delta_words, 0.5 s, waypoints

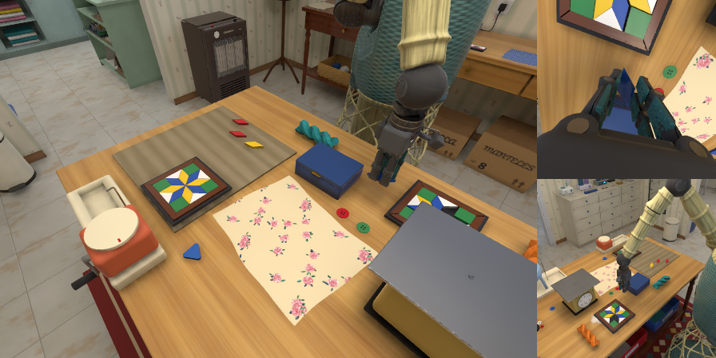R 288 470 482, 0 100 0, -71 0 -70, 26. Base. Camera 577, -1 71 70, 100 1 0

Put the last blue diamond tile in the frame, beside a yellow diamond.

R right 130 down 25 near 60 cw 1 close 6 B500500500
